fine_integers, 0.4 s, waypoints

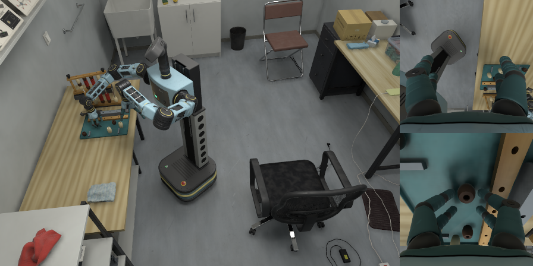R 459 -417 807, -7 5 -100, -59 -81 0, 38, tips 18 -27 131, 19 27 131, -19 27 131, -19 -26 131. L 349 37 1126, 0 0 -100, 81 -59 0, 112, tips 19 66 131, 19 -66 131, -19 -66 131, -19 66 131. Base. Camera 784 1250 2262, -41 -54 -74, -76 65 -5
45908,-41729,80712,-29577,9615,1271,3802,1837,-2685,13106,1857,2737,13099,-1857,2699,13098,-1857,-2649,13052,34880,3652,112614,27987,14247,-19,11170,1855,6609,13105,1857,-6607,13105,-1857,-6607,13105,-1857,6614,13101,0,0,0

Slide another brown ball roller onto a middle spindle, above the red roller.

45915,-41731,80740,-29577,9618,1258,1314,1837,-1832,13106,1857,1932,13098,-1857,1901,13097,-1857,-1719,13131,34856,3650,112622,27989,14247,-17,11170,1855,6610,13104,1857,-6607,13105,-1857,-6607,13104,-1857,6614,13101,2,1,2
